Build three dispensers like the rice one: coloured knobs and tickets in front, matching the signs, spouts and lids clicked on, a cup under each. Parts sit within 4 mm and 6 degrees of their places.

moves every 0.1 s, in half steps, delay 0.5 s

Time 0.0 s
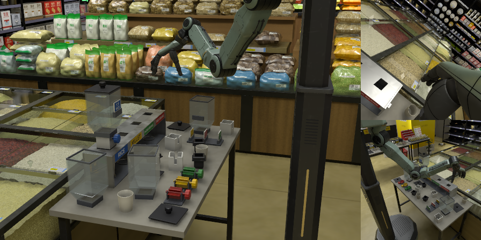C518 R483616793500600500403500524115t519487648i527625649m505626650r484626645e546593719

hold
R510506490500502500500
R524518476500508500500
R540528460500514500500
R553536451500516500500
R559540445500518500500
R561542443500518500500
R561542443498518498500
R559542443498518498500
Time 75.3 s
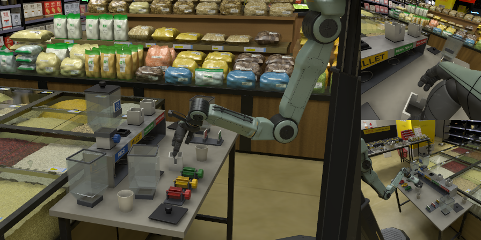C518 R495673683465594502505499600075t520509649i531603650m509603650r486548580e600644660

R500520498t500504500i500496500m500495500
R500506500t500504500i500496500m500495500
Rt500504500i500495500m500495500
Rt499504500i500495500m500495500
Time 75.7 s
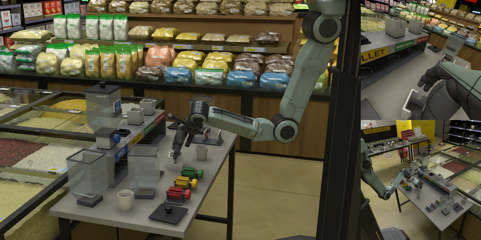C518 R495678683466594501504500600071t520511649i531602650m509600650r486548580e601644660

Rt499504500i500494500m500495500
Rt500499500i500494500m499500500
Ri500493500m500501500
Rt500506499i499497499m500496499
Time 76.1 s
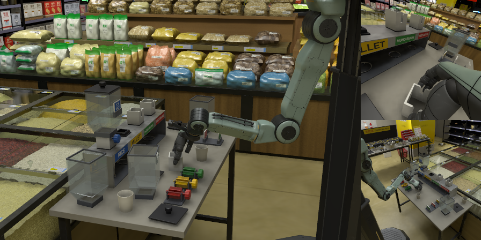C518 R495683683466594501504500600060t520516649i531597650m508594650r486548580e602644660

Rt501518498i499494499m500491498r500501497
R500496500500498500500t502527495i499490497m499488496r500500496
R498472500500492500500t502527495i499488498m499488497
R494448502500486500500t502527494i499486497m500486496r500500497
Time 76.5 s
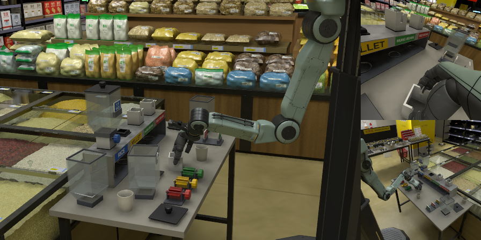C518 R495683683466594501504500600054t519517649i531591651m508591650r486548580e602644660

R480438508500478500500t502527495r500500497
R462436512500468500500r500500497
R446438515500464500500r500501497
R438440517500464500500r500501497
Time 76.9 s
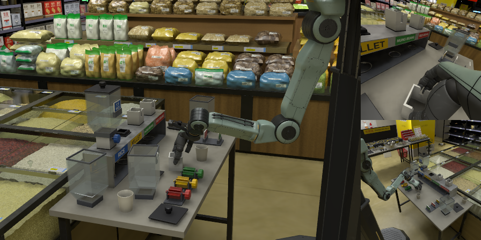C518 R495683683466594501503500600051t519519649i531589650m508589650r486549577e602644660

R436438519500464502500
R436436519500462502500r500501497
R438438517500462502500
R440440517500464500500
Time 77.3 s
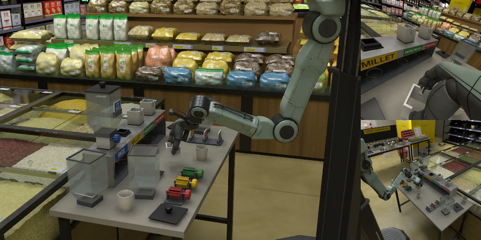C518 R491670684467594495486500599050t520520649i531589650m509589650r486549573e600644662

R442446515500464500500r500502499
R442452515500464502500
R442462517498464502500
R442468517498464502500
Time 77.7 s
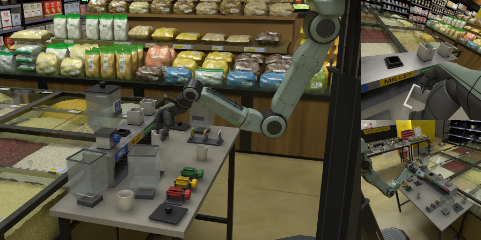C518 R477657687470594486459500591050t520520649i531589650m509589650r486550570e589640665

R442478517500464502500
R442488515500464502500
R440496515500464500500
R440504515500464500500
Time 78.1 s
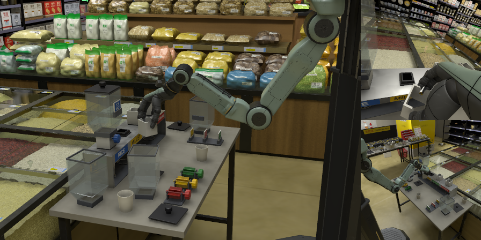C518 R464645690475594478435501576050t520520649i531589650m509589650r486552568e576633671

R444510515498468502500
R450514513498472502500
R466510508500480502500
hold
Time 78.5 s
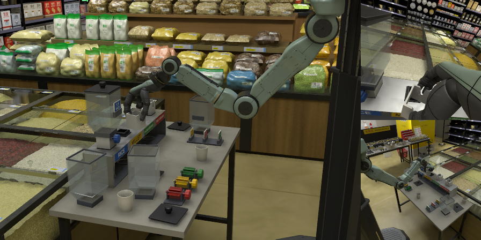C518 R451640694482594472417501555050t520520649i531589650m509589650r486552568e565624679

R500504498
hold
hold
hold
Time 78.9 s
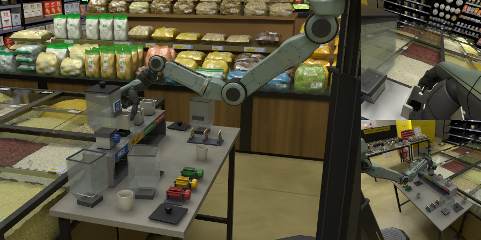C518 R439642697490594467405501532050t520520649i531589650m509589650r486552568e554611686

R498504502
R496510502502502498500
R498514500
R500516498
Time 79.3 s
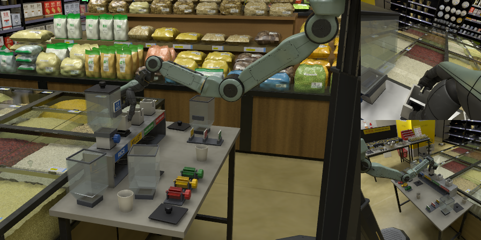C518 R437642697490594467404500529050t520520649i531589650m509589650r486552568e553609687

R500518500
R500518500
R500516500
R500514500
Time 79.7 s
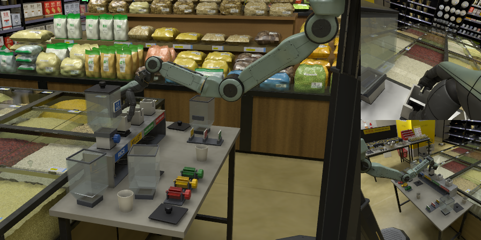C518 R437643697491594468404501530050t520520649i531589650m509589650r486552568e553609687

R500508500502500500500
hold
hold
Rt501520497i499490499m499490498
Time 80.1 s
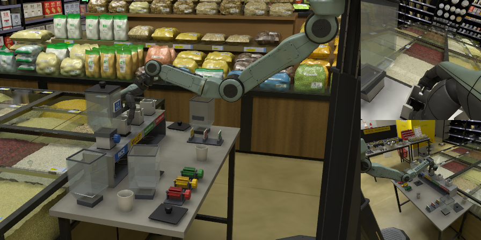C518 R437647697491594468405501530050t520520649i531589650m509589650r486552568e553610686

Rt500507499i500497499m500497499
Rt500499500i500501500m500501500
hold
Ri500501500
